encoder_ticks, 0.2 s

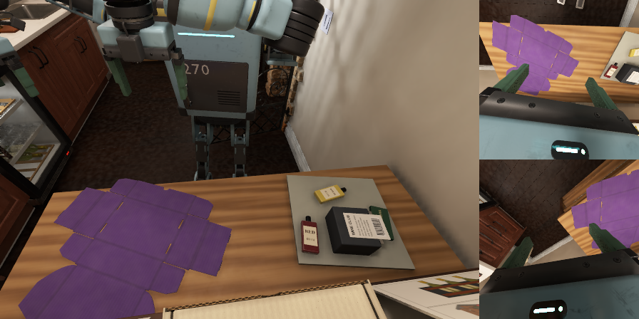R joints 15 114 6 111 112 -89 35, 341 -479 1193, 4 -4 -100, 23 97 -3, 110. L joints 120 0 -76 71 -76 109 -104, 429 -51 1260, 0 0 -100, 0 100 0, 110. Torso joints 504. Base. Camera 819 153 1495, -67 -4 -74, -8 100 2
2221,3341,2112,3307,3327,1033,2442,110,3411,2045,1188,2853,1180,3287,862,110,504,0,0,2048

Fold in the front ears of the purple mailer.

2304,3257,2020,3341,3239,1024,2497,110,3412,2045,1189,2852,1180,3288,862,110,503,0,0,2048
